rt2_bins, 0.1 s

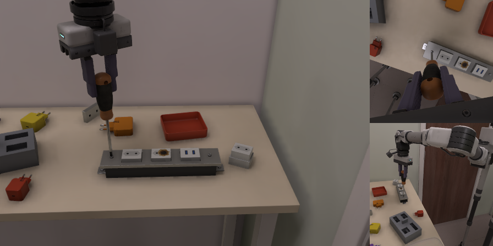R 706 29 197, 2 2 -100, 82 -57 1, 28. Base. Camera 208 -280 474, 81 24 -53, 30 -95 2

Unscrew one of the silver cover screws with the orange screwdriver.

0 128 127 128 130 129 85 212 128 128 128
